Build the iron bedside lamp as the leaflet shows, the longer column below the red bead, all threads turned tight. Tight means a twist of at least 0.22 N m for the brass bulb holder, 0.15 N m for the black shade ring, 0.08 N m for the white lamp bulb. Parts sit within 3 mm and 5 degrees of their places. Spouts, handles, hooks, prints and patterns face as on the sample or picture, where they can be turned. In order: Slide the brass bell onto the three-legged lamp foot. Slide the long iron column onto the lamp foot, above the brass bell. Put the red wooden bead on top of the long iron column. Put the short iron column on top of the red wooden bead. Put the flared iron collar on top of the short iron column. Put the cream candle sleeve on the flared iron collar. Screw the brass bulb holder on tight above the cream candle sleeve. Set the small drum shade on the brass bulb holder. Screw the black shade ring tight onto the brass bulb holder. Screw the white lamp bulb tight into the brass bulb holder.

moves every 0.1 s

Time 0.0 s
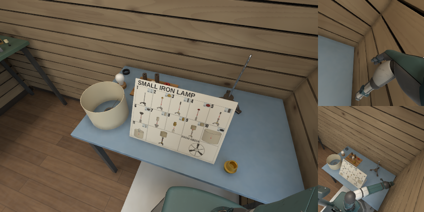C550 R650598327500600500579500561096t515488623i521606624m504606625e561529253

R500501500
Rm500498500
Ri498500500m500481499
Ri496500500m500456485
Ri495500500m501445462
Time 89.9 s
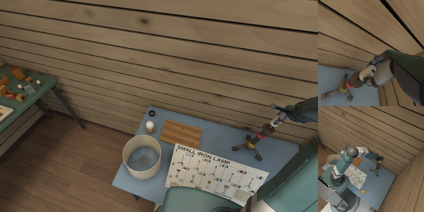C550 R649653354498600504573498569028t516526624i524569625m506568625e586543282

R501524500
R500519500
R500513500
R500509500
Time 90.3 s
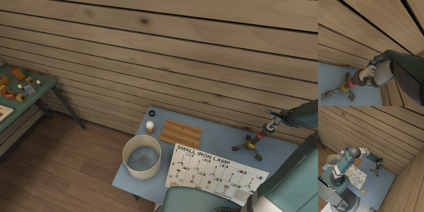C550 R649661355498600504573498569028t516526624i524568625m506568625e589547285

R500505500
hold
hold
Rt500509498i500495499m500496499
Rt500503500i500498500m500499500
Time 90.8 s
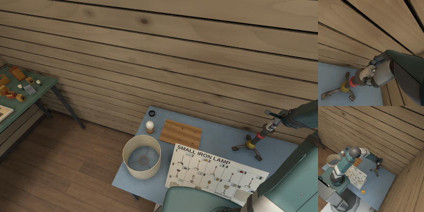C550 R649662355498600504573498569028t516525624i524568625m506568625e590547285

Rt500499500i500501500m500501500
Rt500497500i499503500m500503500
Rt500495500i499505500m500505500
Rt500491500i500509500m500509500
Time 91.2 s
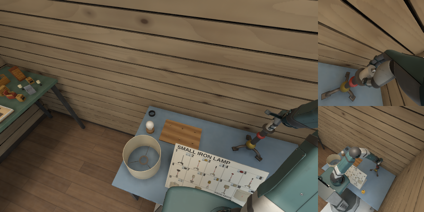C550 R649662355498600504573498569034t516522625i523572626m506571625e590547285

Rt500493500i500507500m500507500
Ri500504500
Rt499499500
hold
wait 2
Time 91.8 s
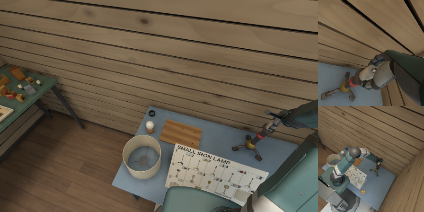C550 R649662355498600504573498569048t515515625i523578626m506578625e590547285

R500496500t500498500i500502500m500502500
R500489500
R501480498500501501500
R502475494499504503500
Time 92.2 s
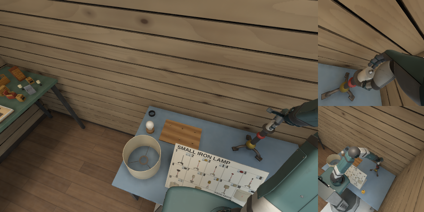C550 R649657354498600504573499568051t515514625i523580626m507580625e588545283

R506483480498512510500
R509496464497521516500
R511511454497527519500
R510520450496530520500
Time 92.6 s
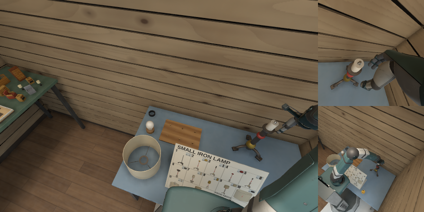C550 R652654341478598504587517546051t515514625i523580626m507580625e588542278

R507525449495531521500
R505526448494532520500
R503526447494533520500
R500527446493534519500
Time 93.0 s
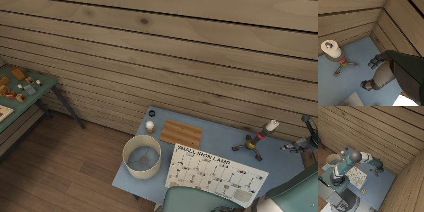C550 R652664320454588514589546500051t515514625i523580626m507580625e596545274

R497528447492535519500
R494528448491535519500
R490527449490535518500
R487528451489536518500
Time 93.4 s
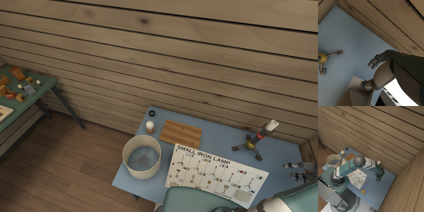C550 R649674298443576531560564452051t515514625i523580626m507580625e606550269

R484529453488536518500
R481529455486536518500
R478529458485535519500
R475529460483535519500
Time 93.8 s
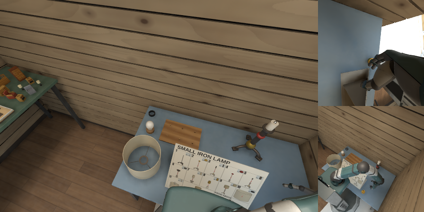C550 R642686278445569548507560421051t515514625i523580626m507580625e617559262

R473530462481534520500
R472531464480532520500
R471533468478531521500
R473535472477528521500
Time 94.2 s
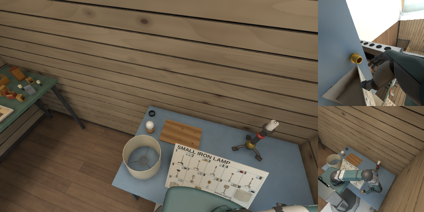C550 R631698261450568554451529418051t515514625i523580626m507580625e628574254

R482536484481519517500
R492535494486511512500
R498528500492505507500
R500518501
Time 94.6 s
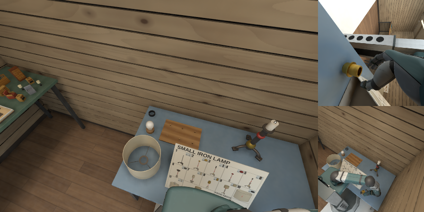C550 R626712256447569549432500427051t515514625i523580626m507580625e635593252

R500509501
hold
hold
hold
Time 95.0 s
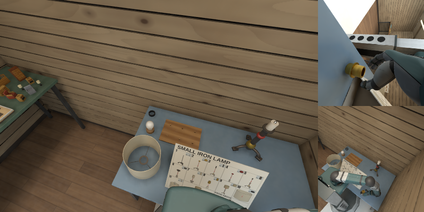C550 R626714257447569549432500426051t515514625i523580626m507580625e636595252

R499505500
R499510500
R500514500
R501516500
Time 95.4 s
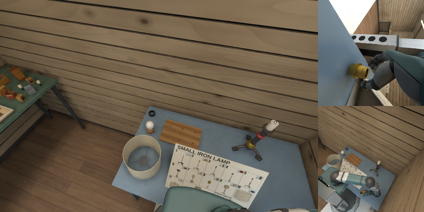C550 R626718257447569549432500426051t515514625i523580626m507580625e637598252

R500514500
R500510500
R500506500
hold
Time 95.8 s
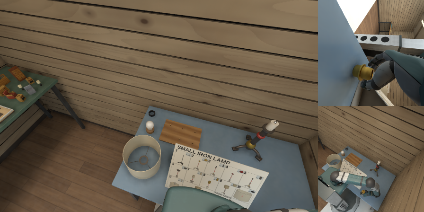C550 R626722257447569549432500426051t515514625i523580626m507580625e637602252

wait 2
R500501500t500506500i500495500m500495500
hold
Ri500495500m500495500
Rt500505500i500494500m500495500
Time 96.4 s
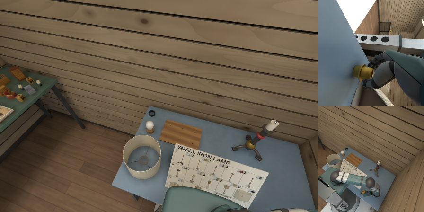C550 R626722257447569549432500426040t515519625i523575626m506574625e637601252

Rt500504500i500494500m500495500
Rt500505500i500494500m500495500
Rt500505500i500499500m500495500
Rt500506499i500497499m500498499
Rt501514496i499493498m500495498
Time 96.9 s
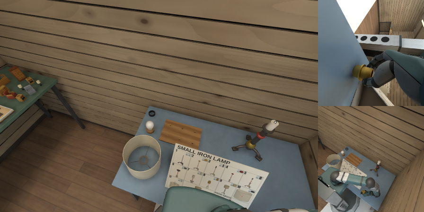C550 R626722257447569549432500426033t515522625i524571626m506570626e637601252

Rt502523493i499488497m499491496
R500498500t502523493i499488497m499490496
R500494500t502523493i499486496m500489496
R500485500503498498500i498486497
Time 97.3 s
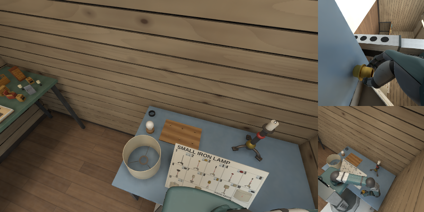C550 R626721257447569549432500426031t515524624i524570625m506570625e637600252

R501475501509495494500
R506468506516488489500i498487497
R513466513522479484500
R519467521525472482500
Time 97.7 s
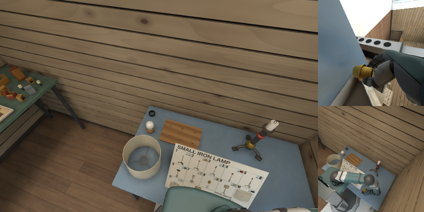C550 R629708260448566554449527419031t515524624i524570626m507570625e632582253

R521469525524469482500
R522470527522467482500
R522470528521465483500
R520471530519463483500
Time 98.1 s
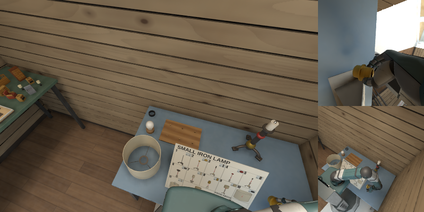C550 R637694271439563548502562422031t515524624i524570626m507570625e622565259

R519472531517462483500
R517471532515461484500
R516471533513461484500
R514472534512461483500
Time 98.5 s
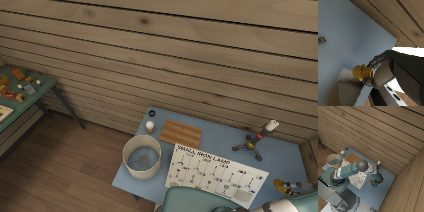C550 R644681286434570526556570455031t515524624i524570626m507570625e611554265

R513471535510460483500
R511471536508460483500
R508472538507460482500
R505472539506460481500
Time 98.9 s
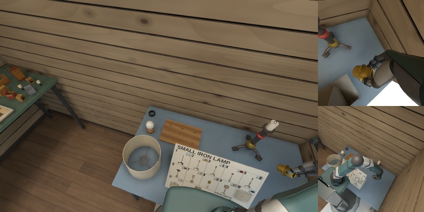C550 R650669300447585499584553508031t515524624i524570626m507570625e599546269

R503472540504461481500
R501472541503461480500
R499473542502461479500
R496472543501462477500
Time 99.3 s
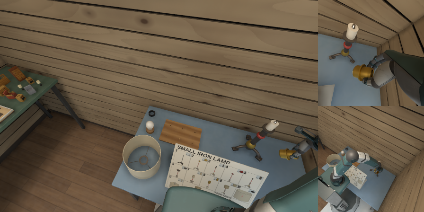C550 R652659315476595482579530554031t515524624i524570626m507570625e588540270

R494473543501463476500
R492474543500464475500
R490474543499465474500
R489475543499466472500
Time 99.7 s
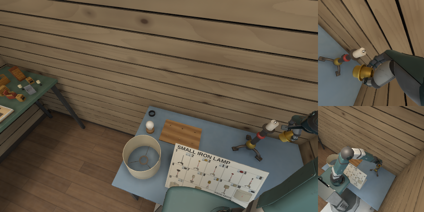C550 R651645335529594483538505592031t515524624i524570626m507570625e579536271

R488476543499468471500
R488482539499472473500
R489493532499478477500
R492504521499485484500
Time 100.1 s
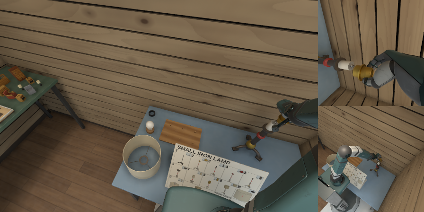C550 R648636352567574502498499600031t515524624i524570626m507570625e575535273

R496510510500493492500
R498509503
hold
Rt503522494i498486496m499489497
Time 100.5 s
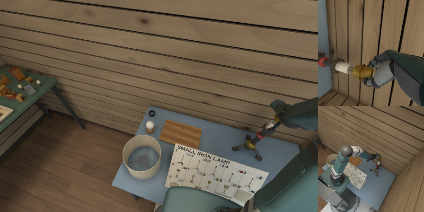C550 R647639354572569506492500600031t515524624i524570626m507570625e576537275

R500501500
hold
R500501500500500501500
R501502500500501502500
